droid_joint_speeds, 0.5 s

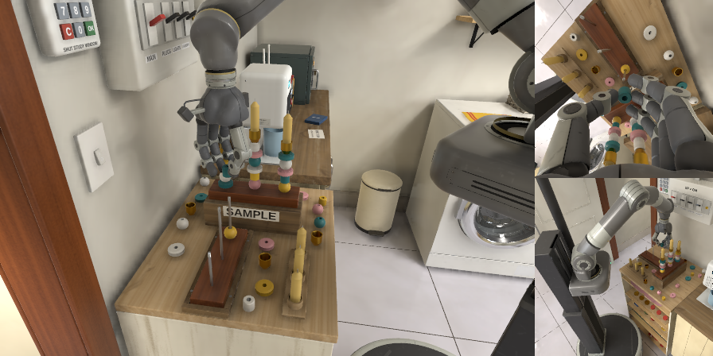R joints -9 44 39 96 -48 64 40, 509 350 227, -5 0 -100, 100 3 -5, 19, tips 0 -21 175, 30 15 177, 0 22 178, -30 16 177. Torso joints 891. Base. Camera -44 728 564, 65 -59 -48, -66 -75 2

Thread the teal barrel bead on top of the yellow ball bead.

[-0.03, 0.07, -0.02, 0.00, -0.02, -0.06, -0.03, 0.97, 0.000, 0.000, 0.000, 0.000, 0.000, 0.000, 0.000, 0.000, 0.000, 0.000, 0.000, 0.000, -0.001, 0.000, 0.000, 0.000]
